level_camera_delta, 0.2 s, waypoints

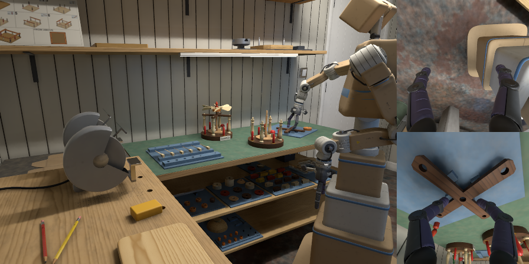R 665 437 1875, -28 96 -4, 15 0 -99, 56, tips 0 -36 146, 0 36 147. L 514 558 1036, 0 100 0, 55 0 84, 126, tips 0 75 146, 0 -74 147. Base. Camera 1263, 0 24 97, 100 1 0

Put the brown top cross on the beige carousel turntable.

R497515500500500500501t500499500i500501500 L500500500 B500500500
